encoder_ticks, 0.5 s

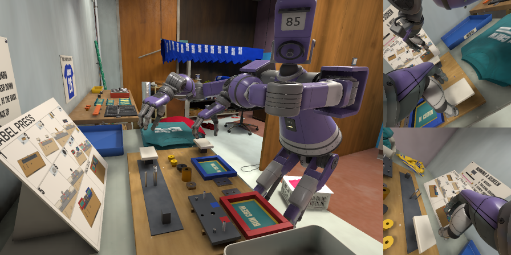R joints 101 49 -59 100 53 -54 17, 661 -165 160, 37 1 -93, 80 50 33, 42, tips 15 18 124, 23 75 125, 6 75 125, -10 40 66. L joints 122 4 -91 115 52 -93 94, 419 -137 102, 0 0 -100, -96 27 0, 73, tips 15 -3 125, 21 -91 126, 4 -91 125, -12 -92 122. Torso joints 324. Base. Camera 954 562 390, -53 -80 -29, -84 54 3
3192,2604,1380,3187,2647,1437,2239,42,15,18,124,23,75,125,6,75,125,-10,40,66,3434,2094,1013,3351,2635,993,3122,73,15,-3,125,21,-91,126,4,-91,125,-12,-92,122,324,0,0,2048

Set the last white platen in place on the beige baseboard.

3193,2604,1381,3187,2647,1436,2239,44,15,17,124,23,76,125,6,76,125,-10,40,66,3391,2072,967,3310,2577,1025,3129,66,15,-6,125,21,-88,126,4,-85,125,-12,-86,122,324,0,0,2048
